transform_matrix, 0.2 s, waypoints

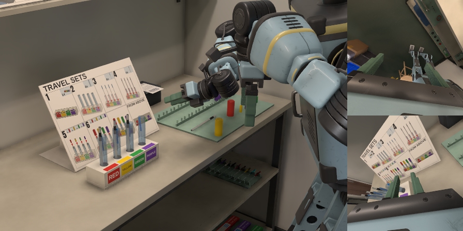R 486 -200 189, 86 -29 -43, -48 -74 -47, 30. L 280 324 381, 0 0 -100, 0 -100 0, 110. Base. Camera 385 1348 807, 5 -92 -40, -100 -6 1
right matrix: 0.182 -0.483 0.857 0.486 -0.612 -0.737 -0.285 -0.200 0.769 -0.472 -0.430 0.189; gripper: 0.030
left matrix: 1.000 0.000 0.001 0.280 0.000 -1.000 0.001 0.324 0.001 -0.001 -1.000 0.381; gripper: 0.110
base: 0.000 0.000 0.000

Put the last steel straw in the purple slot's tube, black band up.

right matrix: 0.190 -0.619 0.762 0.460 -0.791 -0.557 -0.255 -0.242 0.582 -0.554 -0.595 0.180
left matrix: 1.000 0.000 0.000 0.280 0.000 -1.000 0.002 0.324 0.000 -0.002 -1.000 0.381
